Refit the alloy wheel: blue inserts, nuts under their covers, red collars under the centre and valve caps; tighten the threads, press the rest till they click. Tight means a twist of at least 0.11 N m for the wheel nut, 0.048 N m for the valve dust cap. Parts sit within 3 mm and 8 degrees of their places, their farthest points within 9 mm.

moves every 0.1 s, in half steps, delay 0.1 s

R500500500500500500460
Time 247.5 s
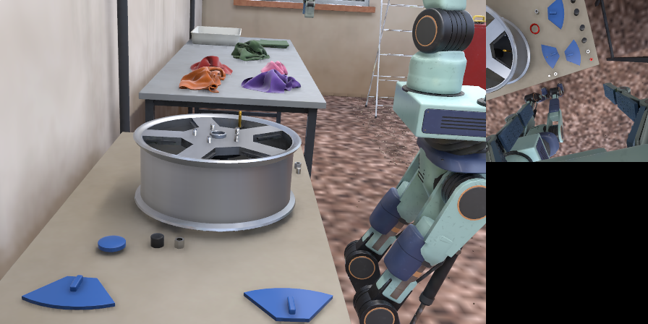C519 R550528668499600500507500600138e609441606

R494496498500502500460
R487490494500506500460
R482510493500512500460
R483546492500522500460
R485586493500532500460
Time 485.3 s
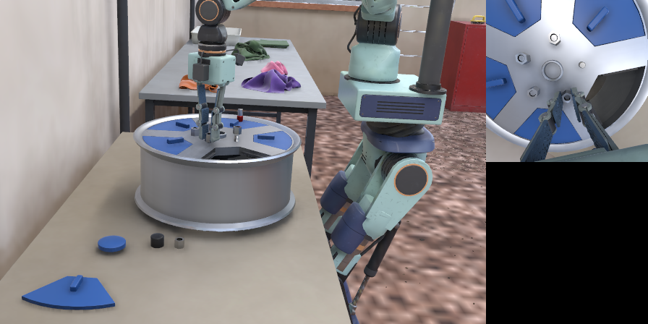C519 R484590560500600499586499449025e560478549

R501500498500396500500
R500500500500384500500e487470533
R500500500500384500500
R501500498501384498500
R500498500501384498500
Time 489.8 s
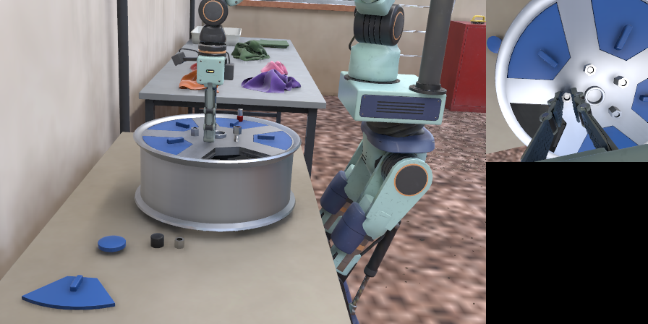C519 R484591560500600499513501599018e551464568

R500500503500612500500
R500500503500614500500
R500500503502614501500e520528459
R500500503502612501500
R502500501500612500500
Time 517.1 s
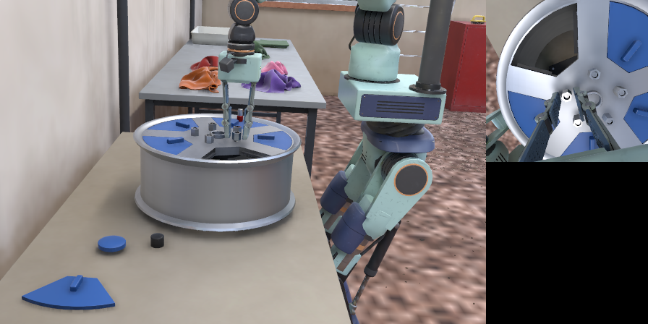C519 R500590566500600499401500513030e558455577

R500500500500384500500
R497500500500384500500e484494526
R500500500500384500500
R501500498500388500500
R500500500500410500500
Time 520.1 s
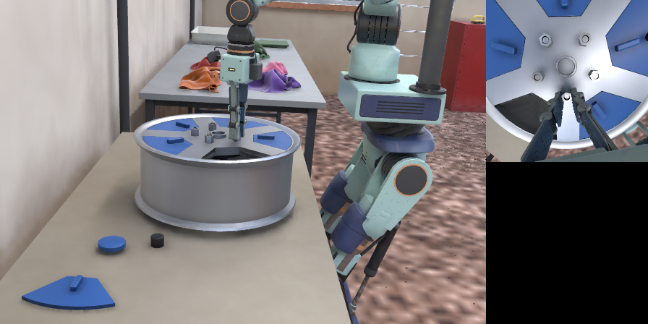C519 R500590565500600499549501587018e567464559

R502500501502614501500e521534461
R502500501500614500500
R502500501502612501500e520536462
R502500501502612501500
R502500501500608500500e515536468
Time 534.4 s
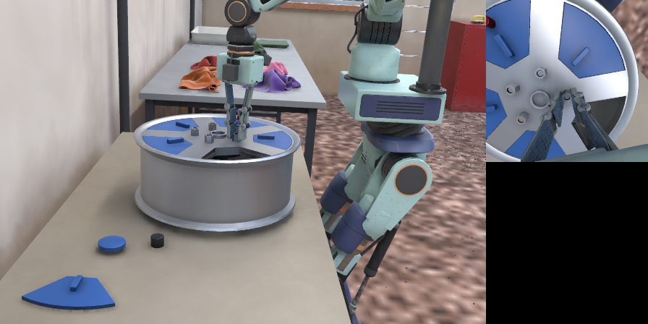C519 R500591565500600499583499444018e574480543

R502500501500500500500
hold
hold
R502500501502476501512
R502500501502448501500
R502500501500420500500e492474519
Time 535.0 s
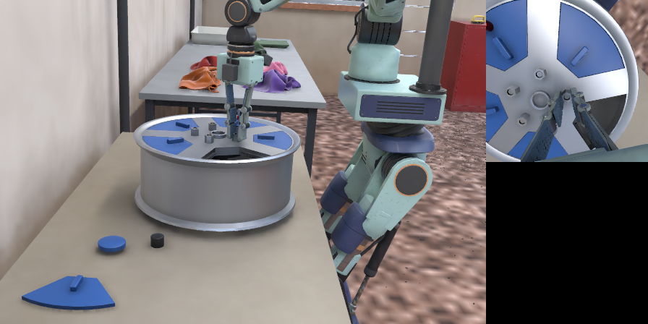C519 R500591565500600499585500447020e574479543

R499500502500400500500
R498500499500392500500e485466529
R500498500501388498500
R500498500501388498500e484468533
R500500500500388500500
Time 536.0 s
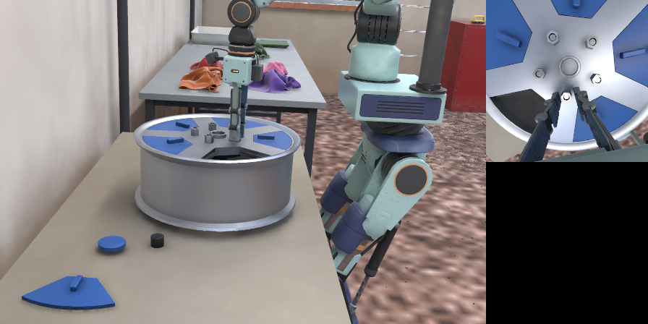C519 R500591565499600499518501598030e566462561

R500500500500388500500e483480535
R499500502500390500500
R500500500500390500500
R498500499500390500500e483486535
R500500500500390500500
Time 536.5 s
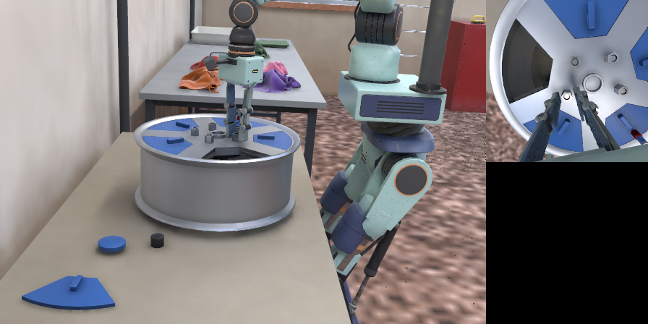C519 R500591565500600499423500564030e561457571

R501500498501388498500
R500498500500394500500e482490529
R500500500500410500500
R502500501500436500500
R500500500500468500500
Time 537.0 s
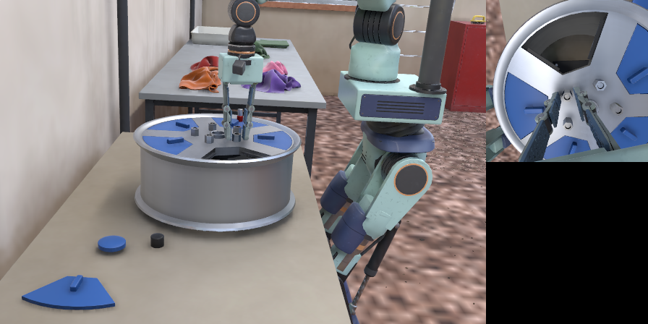C519 R500591565500600499404499472030e556454579

R500500500500490500500
hold
hold
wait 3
R500502500
hold
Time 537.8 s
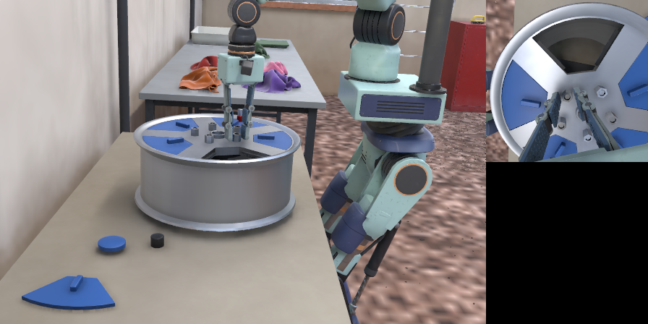C519 R500591565500600499409499459030e556454580

hold
hold
R500500500500508500470
R500500500500518500500
R500500500500540500500
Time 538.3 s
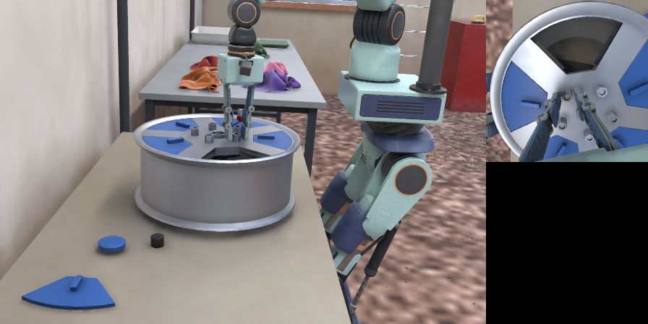C519 R500591565500600499407499463026e555454580

R500500500500566500500
R502500501500590500500e516510470
R502500501500606500500
R502500501500612500500
R502500501500616500500e520516462
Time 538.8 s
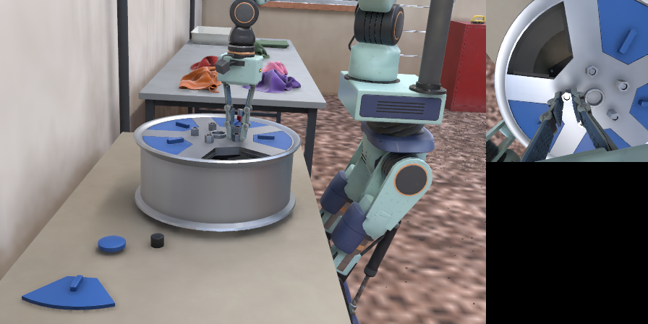C519 R500591565500600499407500537018e559456574

R502500501500614500500
R502500501500616500500
R502500501500614500500e521522461
R502500501500616500500
R502500501500616500500e522526459
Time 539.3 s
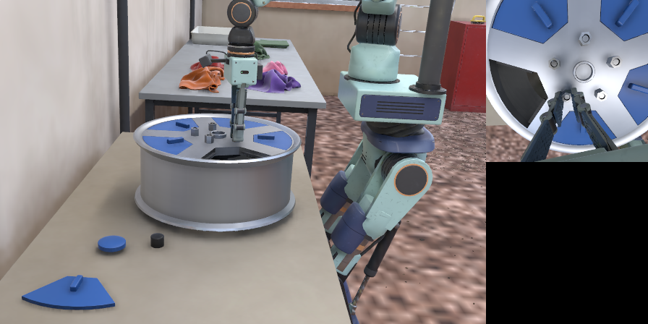C519 R500591565500600499489501599018e564461564

R502500501500616500500
R500500503500614500500
R500500503502614501500e521532461
R500500503502616501500
R500500503502614501500e520536462
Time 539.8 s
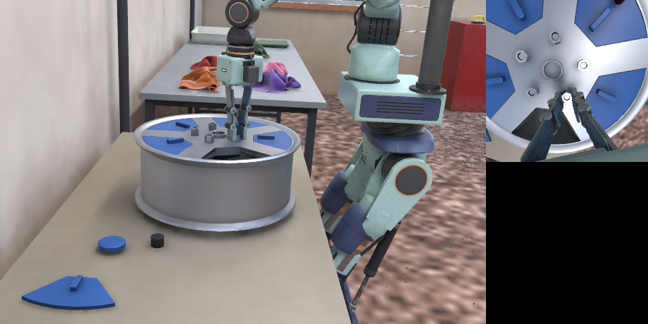C519 R500591565500600499583500555018e569468554

R502500504502614501500
R503500502502612501500e519536467
R503498502502596501500
R503498502502574501500
R503498502500554500500e510520485
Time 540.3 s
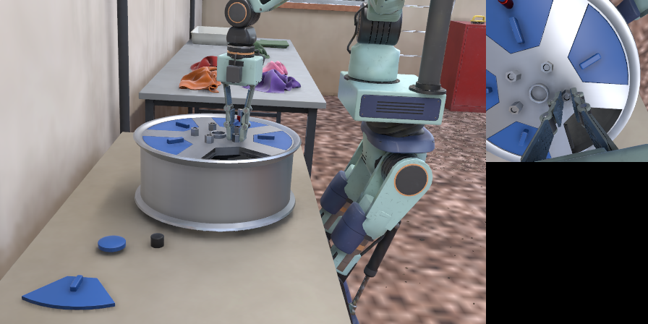C519 R500591565500600499593500462018e573477545

R503498502500538500500
R503498502500520500500
R502498501500510500500
hold
hold
R502500501500504500527
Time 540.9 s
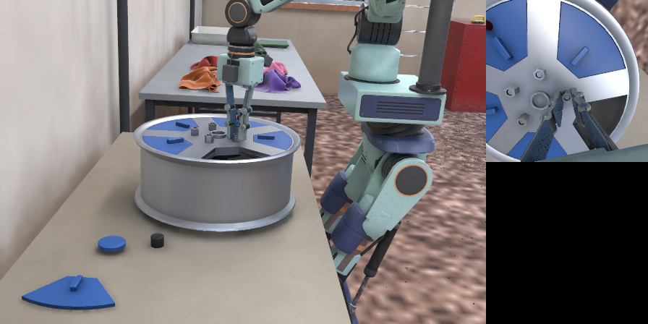C519 R500591565500600499583499444019e575480543

hold
hold
hold
R500500500
hold
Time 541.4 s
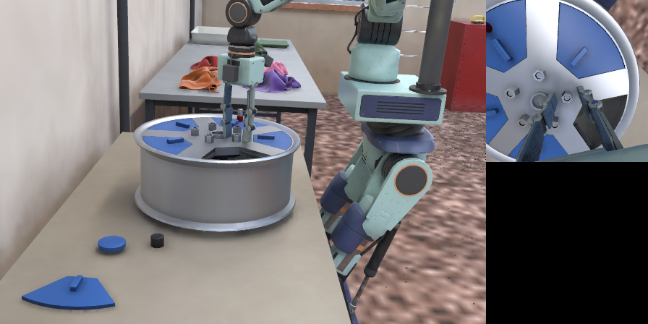C519 R500591565500600499582499442046e575480543

R500488500
R500466500
R496456512
R489460537
R479472568
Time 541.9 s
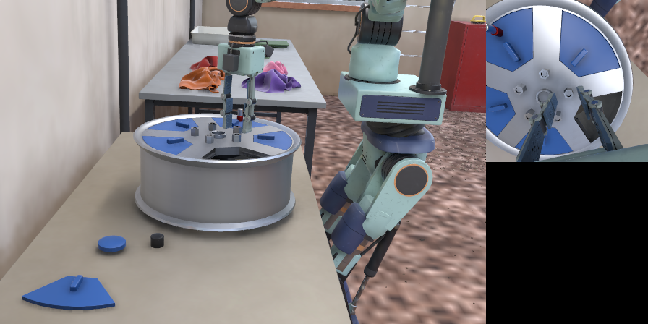C519 R500586566500600499582500442046e576477545

R470486596e441490522
R463496617501500498500e422496527
R462500621e416498535
R461500623e414500544
R461500623e415502550
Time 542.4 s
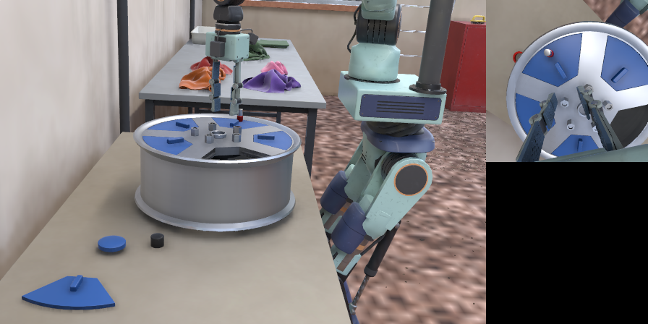C519 R491582596500600499582499442046e560474552

R461500620e416506554
R461500623e417510559
R462504621502498501500e420516564
R463512617e422522569
R470534599
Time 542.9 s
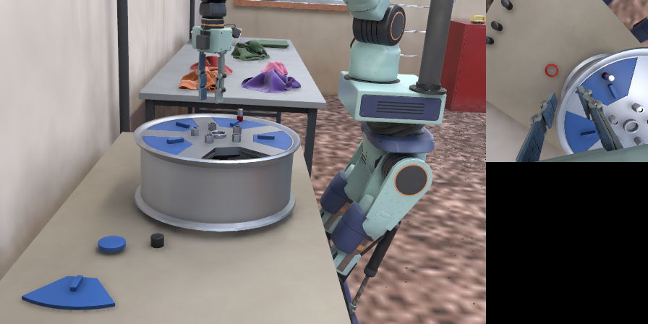C519 R480582629500600499582499443046e536476569

R477564574
R485594544503500500500
R493616518e452566515
R499626502e458572508
R500624497e463570509
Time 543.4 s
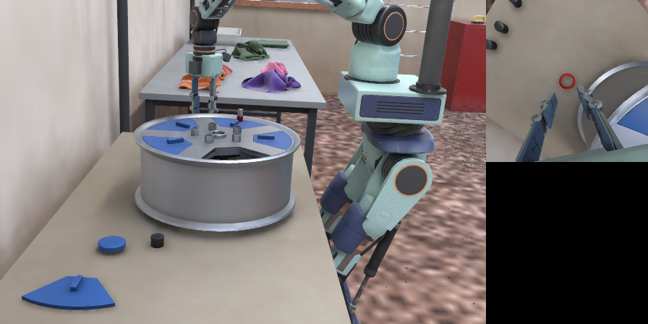C519 R475605643501600499582499443046e518489581

R501610498e470562509
R501582498e479550507
R501550498
R501520498
hold
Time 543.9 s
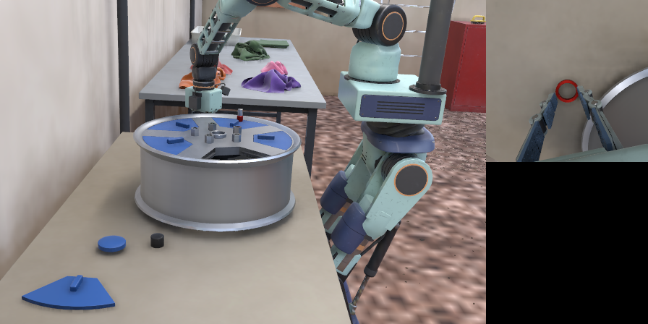C519 R475627643501600500582499443046e511504584

hold
R500500500
R500500500500498500521
hold
R500500500
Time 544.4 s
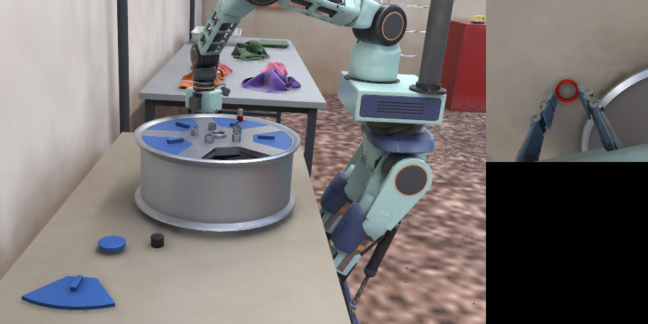C519 R475628643500600500583500444053e511504584

hold
hold
hold
R498504499
R495512493
R495520493
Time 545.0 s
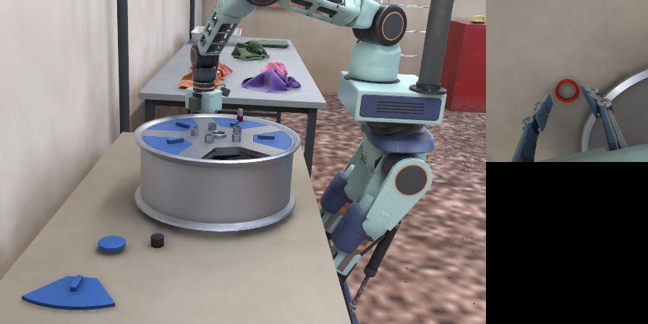C519 R475629643500600500582500443067e511504584

R497522498
R500522500
R500526500
R500524500
R500516500
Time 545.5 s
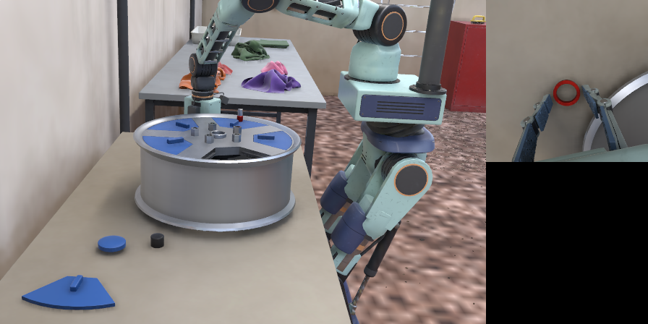C519 R474635642500600500582500443067e510508585

R500508500
hold
R500500500
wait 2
R500500500500500500460
R500500500500500500460
R500500500500500500460
hold
